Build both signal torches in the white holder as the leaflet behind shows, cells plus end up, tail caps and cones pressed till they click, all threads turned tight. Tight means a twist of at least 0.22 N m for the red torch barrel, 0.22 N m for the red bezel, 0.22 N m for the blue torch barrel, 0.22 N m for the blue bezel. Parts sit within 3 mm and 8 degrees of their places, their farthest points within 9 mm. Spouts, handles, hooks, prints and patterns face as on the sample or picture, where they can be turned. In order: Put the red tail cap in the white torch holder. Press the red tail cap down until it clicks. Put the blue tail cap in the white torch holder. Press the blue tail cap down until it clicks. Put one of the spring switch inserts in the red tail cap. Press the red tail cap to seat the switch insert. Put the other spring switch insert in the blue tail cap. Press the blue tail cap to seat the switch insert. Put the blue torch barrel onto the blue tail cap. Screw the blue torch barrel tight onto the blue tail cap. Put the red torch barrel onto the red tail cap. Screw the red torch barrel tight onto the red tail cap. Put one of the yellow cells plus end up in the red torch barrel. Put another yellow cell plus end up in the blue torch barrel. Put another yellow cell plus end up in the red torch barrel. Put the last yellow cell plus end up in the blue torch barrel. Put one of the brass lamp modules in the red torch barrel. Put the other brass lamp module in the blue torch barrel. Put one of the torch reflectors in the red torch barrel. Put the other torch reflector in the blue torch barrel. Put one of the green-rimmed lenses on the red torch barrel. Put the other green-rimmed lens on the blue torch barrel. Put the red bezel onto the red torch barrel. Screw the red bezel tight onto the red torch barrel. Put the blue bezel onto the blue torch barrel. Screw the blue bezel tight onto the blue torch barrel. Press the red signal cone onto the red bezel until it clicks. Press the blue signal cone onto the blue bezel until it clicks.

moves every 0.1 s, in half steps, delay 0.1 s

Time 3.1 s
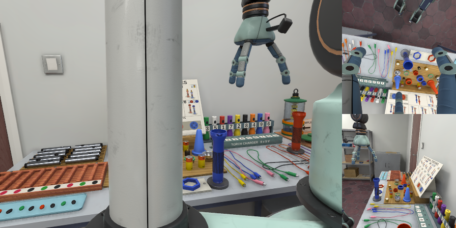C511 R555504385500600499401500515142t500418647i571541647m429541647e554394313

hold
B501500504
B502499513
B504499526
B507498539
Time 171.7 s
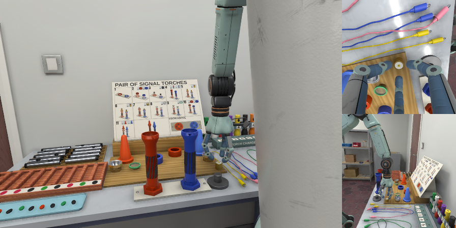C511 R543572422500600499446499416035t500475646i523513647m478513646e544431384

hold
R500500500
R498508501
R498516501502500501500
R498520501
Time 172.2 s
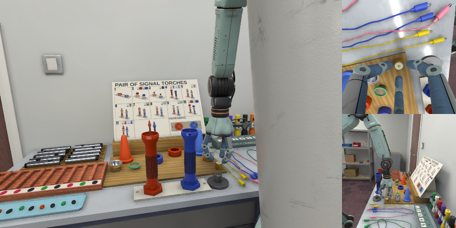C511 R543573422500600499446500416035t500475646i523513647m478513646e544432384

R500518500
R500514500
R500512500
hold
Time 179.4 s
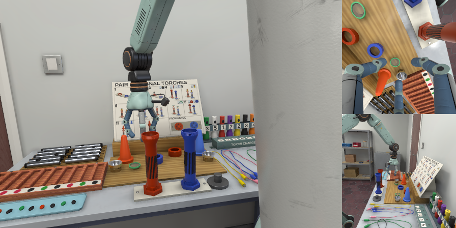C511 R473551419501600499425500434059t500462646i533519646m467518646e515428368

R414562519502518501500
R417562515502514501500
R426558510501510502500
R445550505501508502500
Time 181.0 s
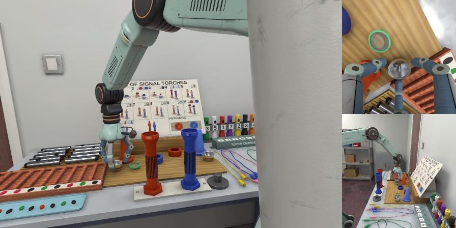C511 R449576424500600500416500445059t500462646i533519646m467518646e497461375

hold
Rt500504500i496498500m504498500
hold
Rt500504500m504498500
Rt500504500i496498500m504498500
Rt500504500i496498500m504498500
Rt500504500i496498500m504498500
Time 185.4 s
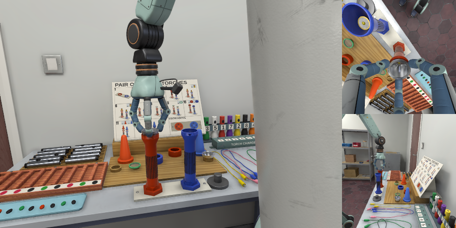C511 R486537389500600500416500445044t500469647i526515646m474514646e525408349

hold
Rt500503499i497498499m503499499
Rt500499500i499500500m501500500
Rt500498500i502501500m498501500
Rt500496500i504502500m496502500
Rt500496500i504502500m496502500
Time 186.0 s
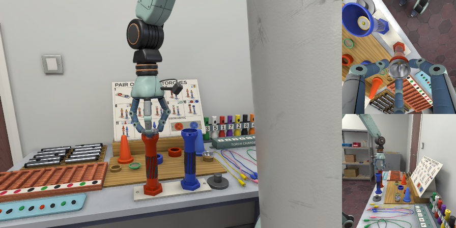C511 R486537389500600500416500445047t500468647i527515646m473515646e525408349

Ri503502500
Rt500498500m497502500
Ri501501500
Rt500499500
hold
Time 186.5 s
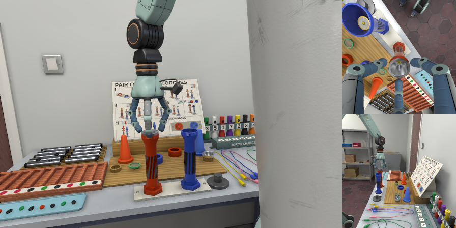C511 R486537389500600500416500445057t500463647i531518646m468518646e525408349

hold
R501482502
R504466507
R514468529500498500500
R527484555500496500500
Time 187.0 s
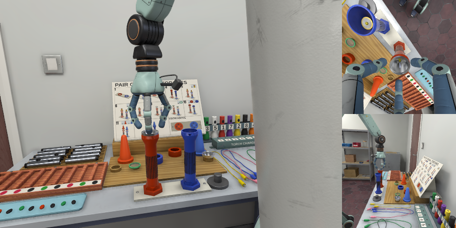C511 R487533390500600500416500445057t500463647i531518646m468518646e527406348

R541508574500492500500
R550528584500488500500
R558540584502486499500
R563548578502484499500
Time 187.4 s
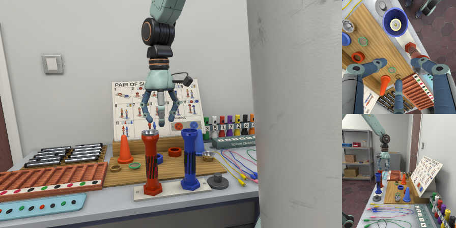C511 R495534405500600499420499440057t500463647i531518646m468518646e529410355

R564552574502484499500
R565554571502484499500
R570558566502484499500
R573562563502484499500
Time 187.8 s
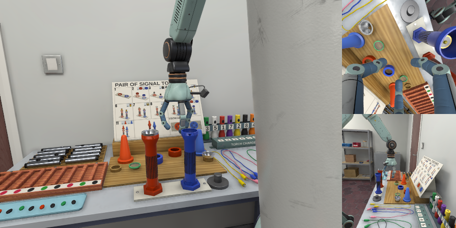C511 R509545421500600499428499431057t500463647i531518646m468518646e532418368

R572562557502484499500
R572562551502486499500
R571564547502488499500
R567562540500490500500
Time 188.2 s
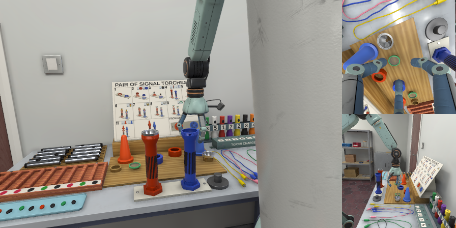C511 R525559434500600499437499423057t500463647i531518646m468518646e537429380

R549550526502492499500
R531538514
R512520507
hold
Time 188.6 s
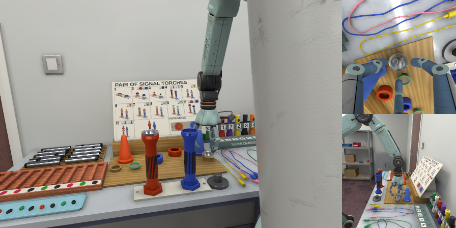C511 R536570441500600500441499419057t500463647i531518646m468518646e542438388

hold
hold
R499508498499500498500
R498516499
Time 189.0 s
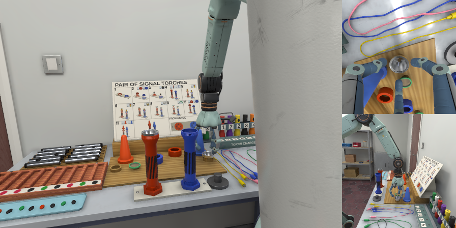C511 R536571441500600500441500419057t500463647i531518646m468518646e542439388

R498520501
R500518500
R500516500
R500512500
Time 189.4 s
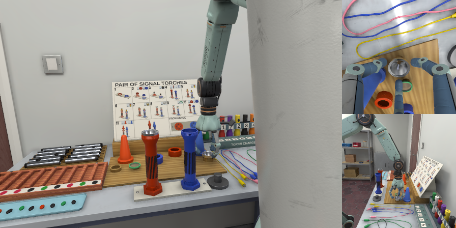C511 R536575441501600500441500419057t500463647i531518646m468518646e541442390

hold
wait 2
R500502500
hold
hold
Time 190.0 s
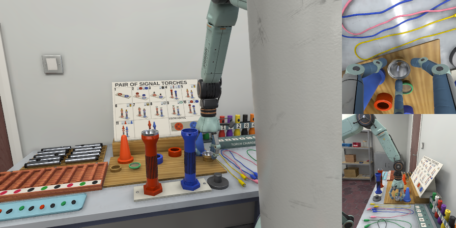C511 R536576441501600500441500419057t500463647i531518646m468518646e541443391

hold
Rt500505500i496498500m504498500
hold
Rt500505500
Rt500505500i496498500m504498500
Rt500505500i496498500m504498500
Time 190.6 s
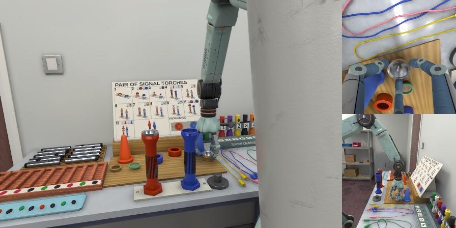C511 R536576441501600500441500419049t500468647i528516646m471516646e541443391

Rt500501500i496498500
Rt500502499i498499499m501499499
Rt500505498i494496498m506497498
R500494500t500507498m506496498
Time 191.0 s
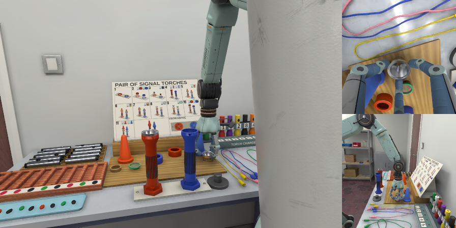C511 R536576441501600500441500419046t500469647i527516647m473515646e541443391

R500482500i494496498m507496498
R499464496i494496498
R494442487
R488426472
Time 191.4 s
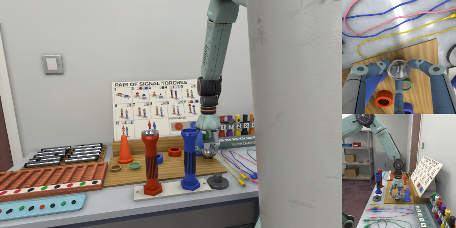C511 R536572441501600500441500419044t500471646i526515646m474515646e542440389

R481420460
R476418451
R474422443498500501500
R473424439498498501500
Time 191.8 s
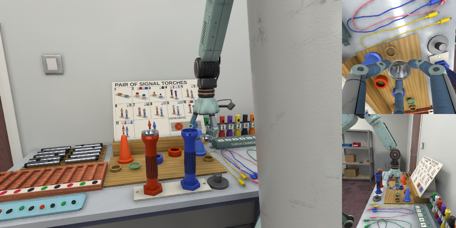C511 R532555432501600500441501419044t500471646i526515646m474515646e541425378

R470428436
R469432434
R467436432
R466440428
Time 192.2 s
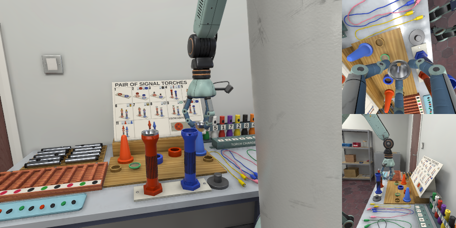C511 R526539418500600500442500419044t500471646i526515646m474515646e540411362

R465444425
R465458425498498501500
R469480434
R476500451
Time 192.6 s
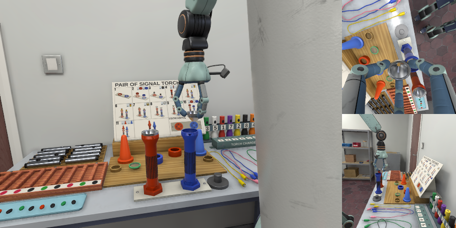C511 R518527402501600500442501418044t500471646i526515646m474515646e541402347

R486518473
R495522489
hold
hold
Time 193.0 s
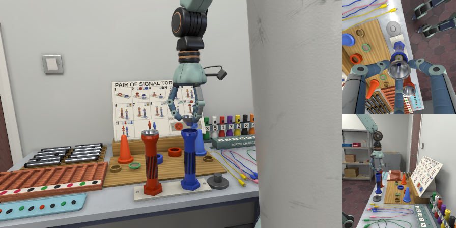C511 R515529395501600500442500418044t500471646i526515646m474515646e540401344

hold
R501514502
R501526502
R501526502
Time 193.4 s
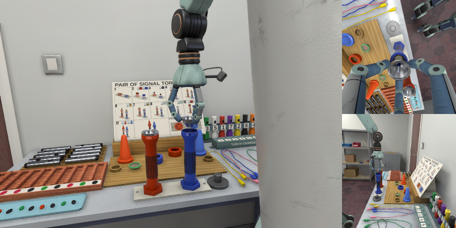C511 R515531395500600500442500418044t500471646i526515646m474515646e540402345

R500520500
R500518500
R500514500
R500508500
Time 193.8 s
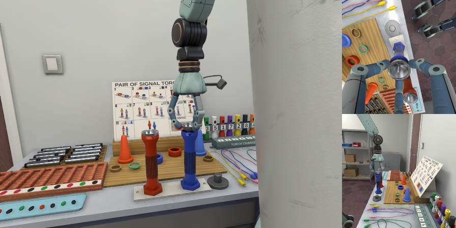C511 R515536395500600499442500418044t500471646i526515646m474515646e538404349

hold
hold
Rt500504499i495497498m504496499
Rt500501500i498499500m501499500
Rt500499500i501501500m499501500
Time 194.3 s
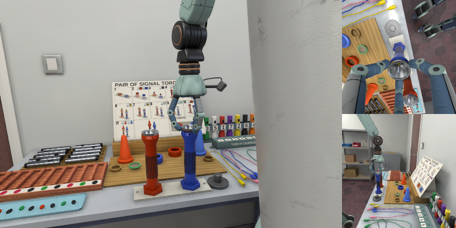C511 R515537395500600499442500418044t500471646i526515646m474515646e537404349

Rt500497500i503502500m498502500
Rt500495500i505502500m496503500
Rt500493500i505503500m495503500
Rt500495500i504502500m497502500
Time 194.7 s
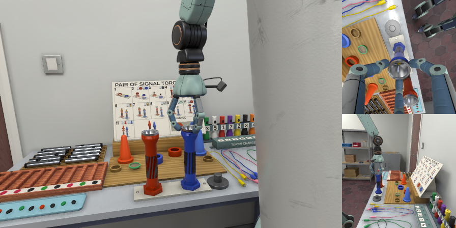C511 R515537395500600499442500418050t500468647i528517646m471517646e537404349

Rt500498500i502501500
hold
R500502500
hold
R500500500
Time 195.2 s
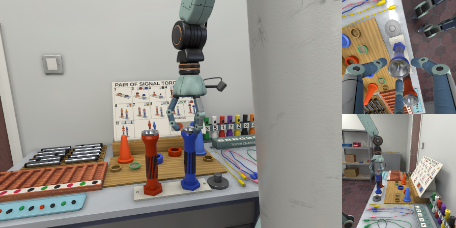C511 R515537395500600499442500418058t500463647i532519646m468519646e537404350

hold
R500496500
R498482501
R495468504
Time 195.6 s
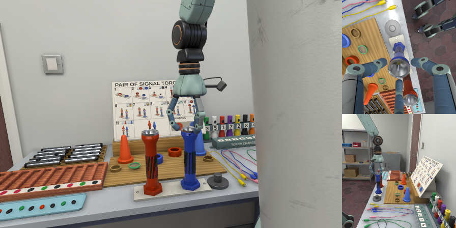C511 R515536395500600499442500418058t500463647i532519646m468519646e538404349

R480468512500502500500
R463478523500506500500
R440500537500508500500
R426524547500510500500
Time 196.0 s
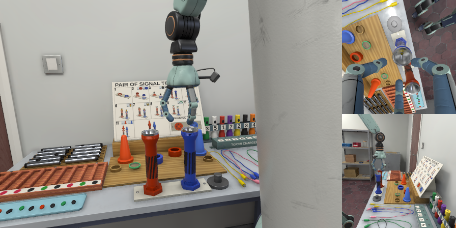C511 R509530399500600500440500420058t500463647i532519646m469519646e538403347

R424540550500512500500
R424550548501514502500
R426556547501516502500
R428560547501516502500
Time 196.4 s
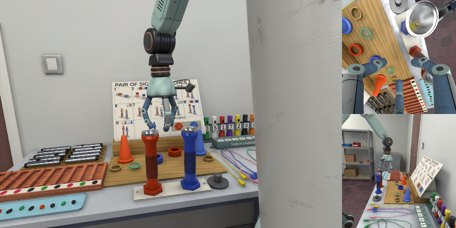C511 R492540409501600499433500426058t500463647i532519646m469519646e527413358

R431564544502516501500
R435566543502516501500
R436570540501514502500
R440574537501514502500
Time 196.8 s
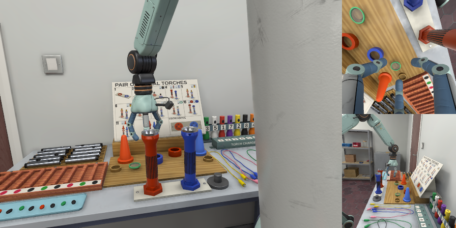C511 R477554419501600499424500435058t500463647i532519646m469519646e516428369

R449578533502512501500
R459574526502510501500
R475560515
R488542508
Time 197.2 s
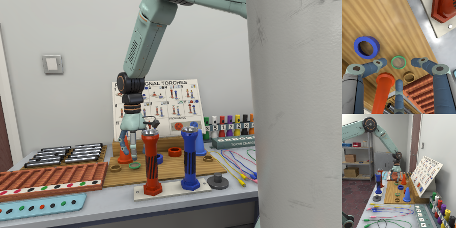C511 R467570425501600499419500441058t500463647i532519646m469519646e507446376

R497520503
hold
hold
hold
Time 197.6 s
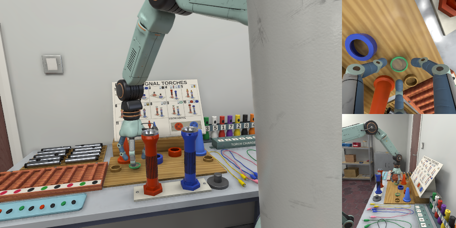C511 R466574426500600500419500441058t500463647i532519646m469519646e505451378

R500512500
R500524500
R500526500
R500520500
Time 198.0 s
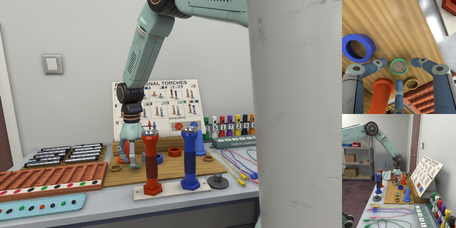C511 R466577426500600500419500441058t500463647i532519646m469519646e505453378

R500510500
R500504500
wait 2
Rt500505500i496497500m504497500
hold
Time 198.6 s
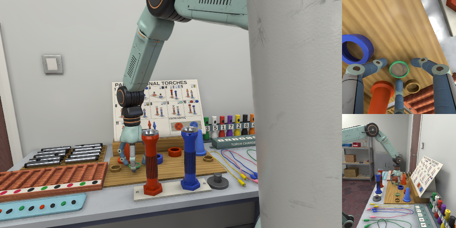C511 R466579426500600500419500441058t500463647i532519646m469519646e504455379

Rt500505500
Rt500505500i496498500m504498500
Rt500505500i496498500m504498500
Rt500505500i496498500m504498500
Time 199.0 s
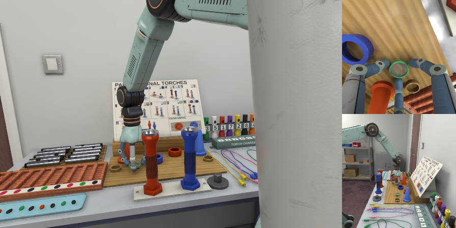C511 R466579426500600500419500441047t500469647i528516646m473516646e504455379

Rt500505500i496498500m504498500
Rt500501500i499500500m500499500
Rt500504498i495497498m504497498
Rt500506497i493496497m507496497
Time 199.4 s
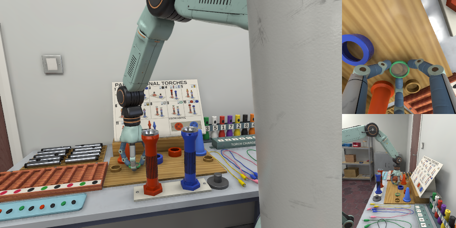C511 R466579426500600500419500441041t500473647i525515647m475515647e504455379

R500498500
R500486500i493496498m507496498
R500470500
R503444497t500505499m507496498
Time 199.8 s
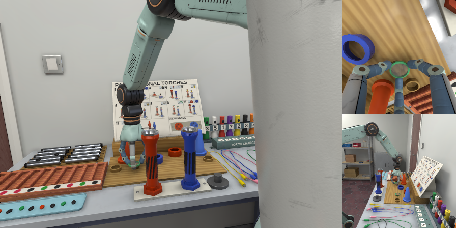C511 R466577426500600500419500441039t500474646i524514646m476514646e504454379

R506420492499500498500i493495498
R508406485
R512404476
R518402466
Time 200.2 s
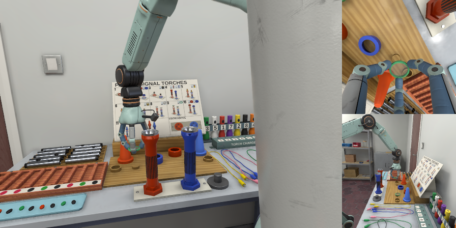C511 R467559423500600500419500441039t500473647i525514647m476514646e508442374

R524408458
R529416448498498501500
R534424437
R541438429
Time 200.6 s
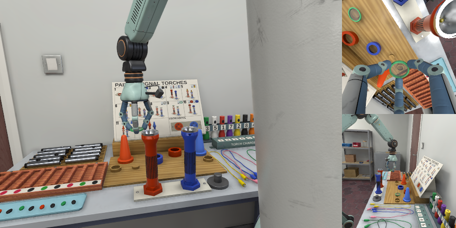C511 R473540413500600500420500440039t500473647i525514647m476514646e515423364

R543448422
R544466419
R545482421
R532502442
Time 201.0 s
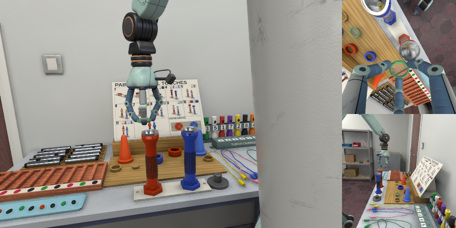C511 R483530396500600500420500440039t500473647i525514647m476514646e525409351

R518514466
R508514485
hold
hold
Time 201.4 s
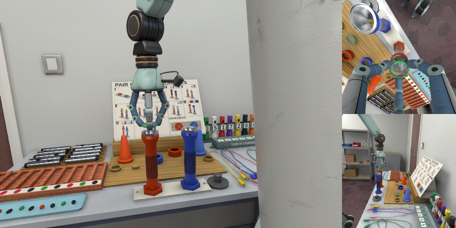C511 R486532389500600500420500440039t500473647i525514647m476514646e528406347

hold
R501506502
R501512502499498498500
R498516501
R498514501
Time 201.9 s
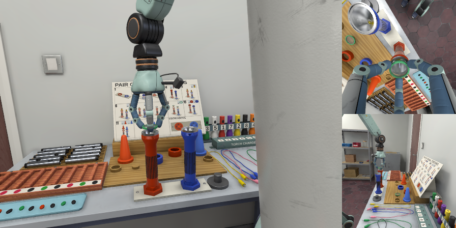C511 R487534390501600499420500440039t500473647i525514647m476514646e527407348

R500508500
hold
hold
Rt500504499i494497498m505498499
Rt500501499i498499499m502499499
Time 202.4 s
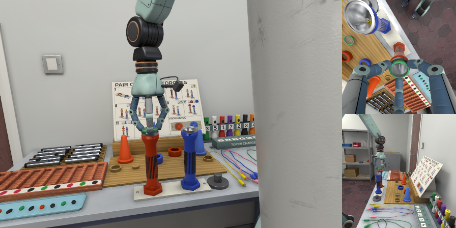C511 R486535390501600499420500440039t500473647i525514647m476514646e526408349

Rt500499500i501501500m499500500
Rt500497500i503501500m497502500
Rt500495500i504502500m496503500
Rt500493500i505503500m494503500
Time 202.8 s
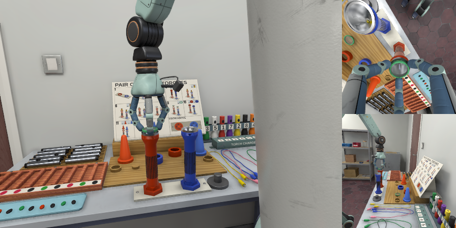C511 R486535390501600499420500440042t500472647i526515647m474515646e526407349

Ri503502500m497502500
Rt500497500
hold
hold
R501484502
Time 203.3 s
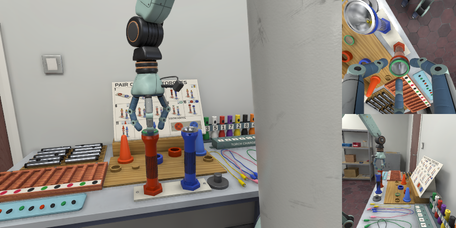C511 R486535390501600499420500440053t500465647i530517647m470517647e526407349

R504468505
R514470521
R525486539
R535510559
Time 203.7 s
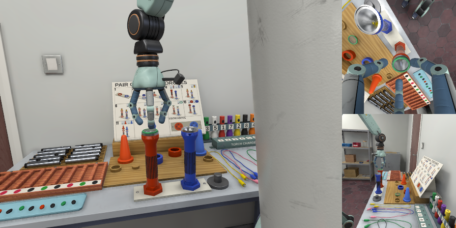C511 R488530391501600499420500440053t500465647i530517647m470518647e528406347

R544532571
R548548576
R547554572
R546558570502500501500
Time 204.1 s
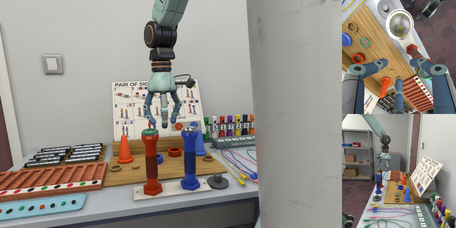C511 R497536406501600499420500440053t500465647i530517647m470518647e529411356

R543560567
R543564567
R543566565
R540568562
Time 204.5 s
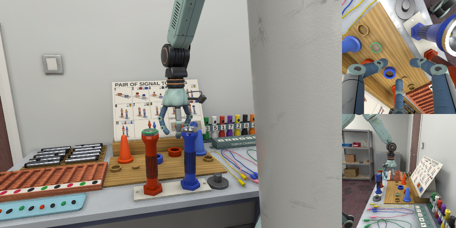C511 R506549421500600499420499440053t500465647i530517647m470518647e529421370

R537570560
R534574555
R529568544
R518554528
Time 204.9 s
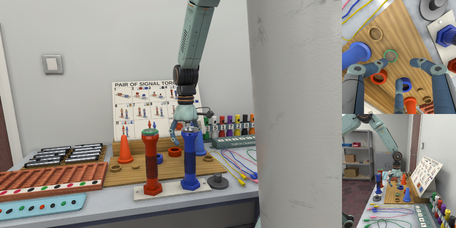C511 R515565434500600499420499440053t500465647i530517647m470518647e531435383

R511538516
R504520505
hold
hold
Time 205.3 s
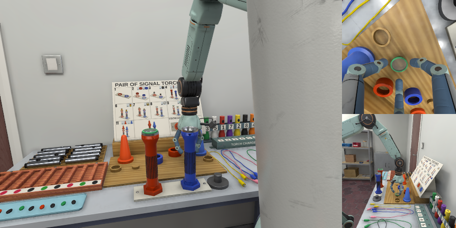C511 R518574438500600499420499440053t500465647i530517647m470518647e532443388

hold
R498508501
R498518501
R498520501
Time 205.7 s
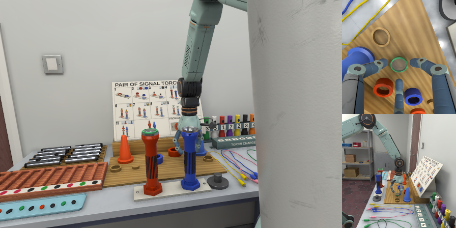C511 R517575438500600500420500440053t500465647i530517647m470518647e532443388

R500516500502500499500
R500514500
R500512500
hold
